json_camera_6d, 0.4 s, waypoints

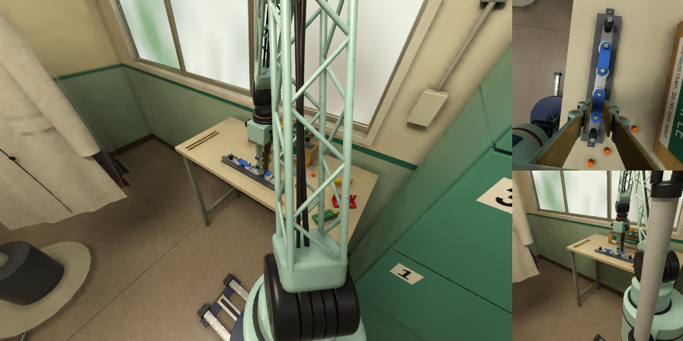R 32 -17 890, 0 74 68, 61 -53 58, 27. Base. Camera 665, 0 -74 -68
{"arm": {"position": [0.032, -0.017, 0.890], "rotation": [-0.789, -0.414, 0.454, 0.615, -0.534, 0.581], "gripper": 0.027}, "base": [0.000, 0.000, 0.000]}

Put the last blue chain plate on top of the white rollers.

{"arm": {"position": [0.033, -0.007, 0.900], "rotation": [-0.789, -0.415, 0.454, 0.615, -0.534, 0.580], "gripper": 0.015}, "base": [0.000, 0.000, 0.000]}
